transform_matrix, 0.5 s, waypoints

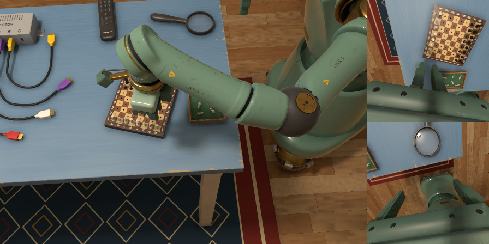R 409 54 914, 0 0 -100, 0 -100 0, 110. L 638 373 889, -1 -1 -100, -27 -96 1, 16. Camera 583 780 1600, -1 -47 -88, -100 6 -2
right matrix: 1.000 -0.001 -0.001 0.409 -0.001 -1.000 -0.003 0.054 -0.001 0.003 -1.000 0.914; gripper: 0.110
left matrix: 0.963 -0.270 -0.011 0.638 -0.270 -0.963 -0.010 0.373 -0.008 0.013 -1.000 0.889; gripper: 0.016

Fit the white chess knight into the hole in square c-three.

right matrix: 1.000 -0.001 -0.002 0.409 -0.001 -1.000 -0.002 0.054 -0.002 0.002 -1.000 0.914
left matrix: 0.963 -0.270 -0.002 0.723 -0.270 -0.963 -0.003 0.346 -0.001 0.003 -1.000 0.848
